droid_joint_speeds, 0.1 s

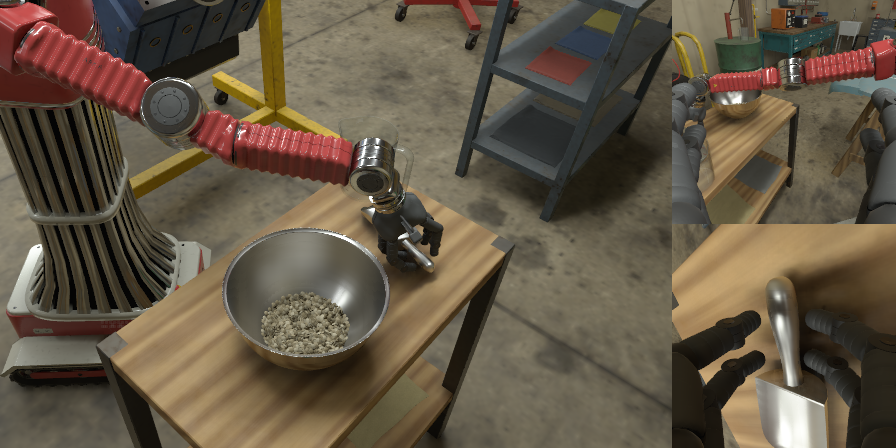R joints 74 28 -43 23 -123 60 -32, 774 -469 29, 46 2 -89, -84 -32 -44, 33, tips 18 -25 146, 18 24 147, -18 24 147, -18 -24 147. L joints 60 20 -17 91 -61 86 -132, 499 43 416, -26 -96 -7, -97 26 0, 126, tips 18 74 147, 18 -74 147, -18 -74 147, -18 74 147. Torso joints 389. Camera 513 -1221 828, 10 72 -69, 100 -8 6

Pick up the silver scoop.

[-0.01, 0.00, -0.01, 0.05, -0.01, 0.01, 0.04, 0.73, 0.000, 0.000, 0.000, 0.000, 0.000, 0.000, 0.000, 0.000, 0.000, 0.000, 0.000, 0.000, 0.00, 0.00, 0.00, 0.00, 0.00, 0.00, 0.00, 0.00, 0.000, 0.000, 0.000, 0.000, 0.000, 0.000, 0.000, 0.000, 0.000, 0.000, 0.000, 0.000, 0.000]
